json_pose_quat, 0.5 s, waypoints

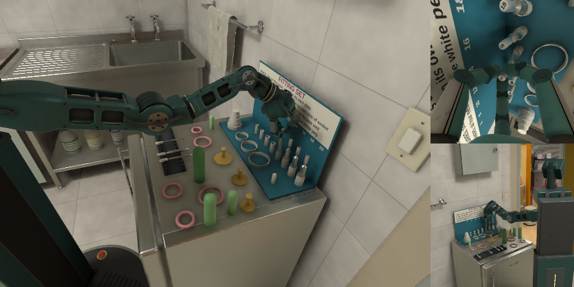R 663 439 140, 32 24 -92, -94 -8 -35, 8, tips 0 -11 152, 12 7 151, -11 7 152. Base. Camera 600 -256 588, -19 77 -61, 97 25 2
{"arm": {"position": [0.663, 0.439, 0.140], "rotation": [0.202, -0.732, 0.649, -0.039], "gripper": 0.008, "thumb": [0.000, -0.011, 0.152], "index": [0.012, 0.007, 0.151], "middle": [-0.011, 0.007, 0.152]}, "base": [0.000, 0.000, 0.000]}

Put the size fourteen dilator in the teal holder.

{"arm": {"position": [0.667, 0.445, 0.125], "rotation": [0.203, -0.732, 0.649, -0.039], "gripper": 0.000, "thumb": [0.000, -0.009, 0.152], "index": [0.008, 0.007, 0.150], "middle": [-0.007, 0.006, 0.150]}, "base": [0.000, 0.000, -0.001]}
